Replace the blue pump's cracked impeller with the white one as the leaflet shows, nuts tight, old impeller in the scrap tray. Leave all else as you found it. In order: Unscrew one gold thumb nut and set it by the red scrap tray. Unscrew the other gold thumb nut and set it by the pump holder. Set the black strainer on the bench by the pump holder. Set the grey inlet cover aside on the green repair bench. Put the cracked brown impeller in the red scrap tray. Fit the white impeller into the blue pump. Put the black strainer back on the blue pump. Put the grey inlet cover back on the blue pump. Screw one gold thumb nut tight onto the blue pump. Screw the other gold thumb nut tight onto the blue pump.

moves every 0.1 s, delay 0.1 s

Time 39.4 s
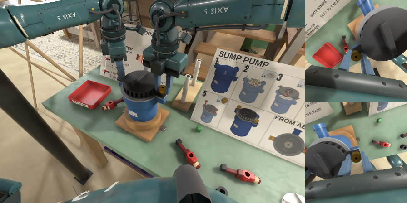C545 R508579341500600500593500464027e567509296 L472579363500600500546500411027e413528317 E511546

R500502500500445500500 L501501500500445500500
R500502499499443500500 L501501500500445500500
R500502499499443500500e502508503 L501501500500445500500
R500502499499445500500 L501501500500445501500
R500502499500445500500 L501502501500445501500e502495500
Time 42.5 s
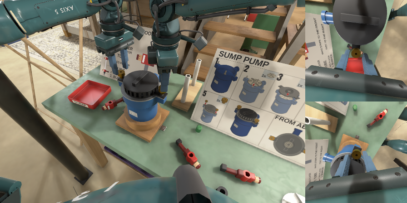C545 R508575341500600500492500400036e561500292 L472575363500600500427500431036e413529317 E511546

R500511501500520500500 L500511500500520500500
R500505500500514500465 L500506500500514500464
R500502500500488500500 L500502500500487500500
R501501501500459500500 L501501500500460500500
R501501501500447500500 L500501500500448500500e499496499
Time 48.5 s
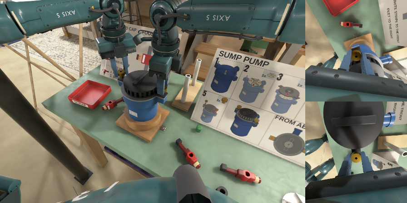C545 R508578341500600500515500599026e570517299 L472578363500600500577500563026e413526317 E511546

R500502500500446500500 L500501500501446500500
R500501500500448500500 L500501500500449501500
R500498500500468500500 L500498500500468501500
R500495500 L500495500500489500500
R500495500500499500500 L500494500
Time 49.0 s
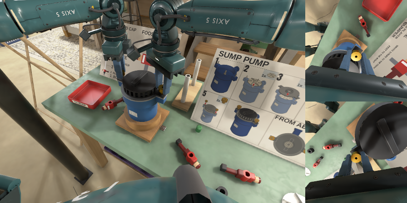C545 R508578341500600500440500580026e571520299 L472578363499600500508500600026e413525317 E511546

hold
hold
hold
R499488498 L498490500
R499480493 L494482500
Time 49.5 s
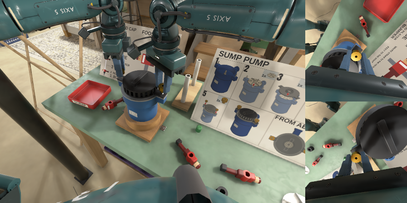C545 R508575341500600500440500580026e571518299 L472575363500600500509500600026e413524316 E511546

R498493477 L479491500
R498514462 L463507500
R497528457 L455518500
R497534459e511506499 L456523500
R498539463 L458525499
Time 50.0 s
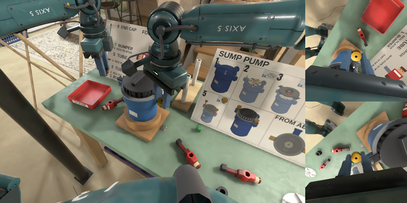C545 R507583322500600501440499580026e577518297 L454579363500600500508500600026e401528310 E511546

R499542467 L457526499
R499545472 L458528500
R498548476 L459529500
R498550481 L460530500
R499550487 L461532500e487508487
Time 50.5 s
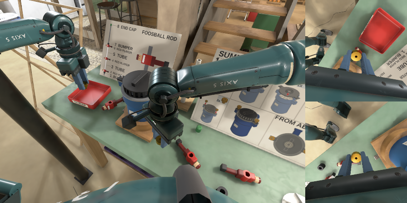C545 R506611307500600500440500580026e577529300 L428597363500600500509500600026e389535300 E511546

R500545493 L464534499
R500539498 L466535499
R500529500500499500500 L469538500
R501519500 L475539500
R501509500 L486537499
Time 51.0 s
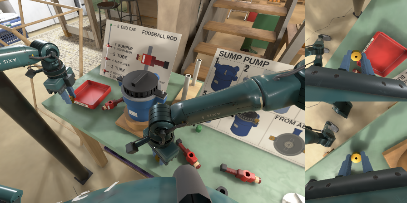C545 R506627306500600500440500580026e574540301 L413616362500600500509500600026e385540296 E511546

R501506500500500500520 L495533500
L500526501
L500517500
L500508500
L500503499500500500520
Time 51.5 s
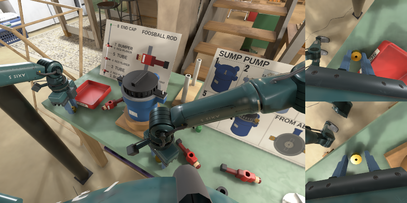C545 R506628306500600500440500580046e573541301 L411627363500600501509499600026e386544297 E511546

hold
hold
hold
hold
L500500501
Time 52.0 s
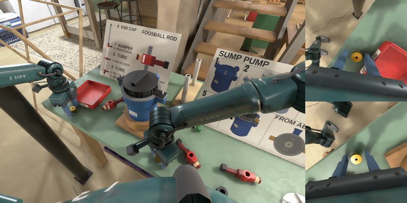C545 R506628306500600500439500580046e574541301 L411628362500600500509500600046e386545297 E511546

hold
hold
hold
L500487500
L502473500500501500488
L511464498500506500500
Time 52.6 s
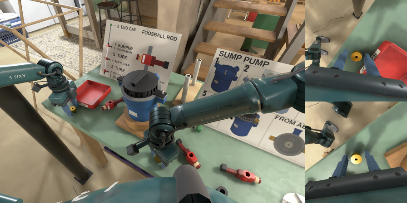C545 R506628306500600500440500580046e574541301 L411624362500600500509500600046e386543296 E511546

L522460497500512500500e499485501
L532460496500515500500
L538463495499517500500
L541466495499518500500
L542467495500517500500
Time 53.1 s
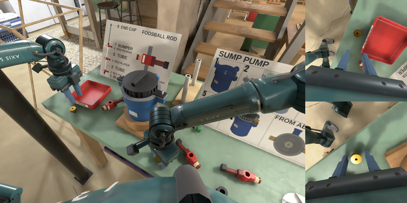C545 R506628306500600500440500580046e574541301 L427603360500600500534500594034e387536299 E511546

L543467495500517500500
L543467495499518500500
L543468495499518499500
L544469494500517499500e521484516
L544469494500517500500
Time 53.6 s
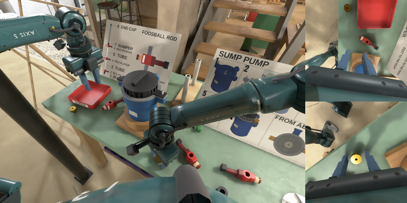C545 R506628306500600500440500580046e574541301 L451585357500600500563500577034e397529307 E511546

L544469494500518500500
L545471495500517500500
L546472495500517500500
L545474494500518499500
L542478494499518499500
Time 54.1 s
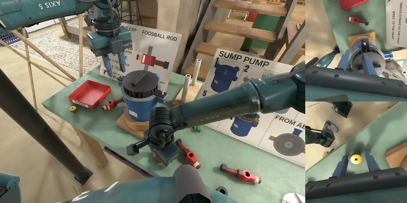C545 R506628306500600500440500580046e574541301 L476568354499600500585500552034e414521316 E511546

L535487496500517500500
L527496497500520500500
L514500498500533499500
L504500500500547499500e503501501
Re499498500 L500500500500553499500
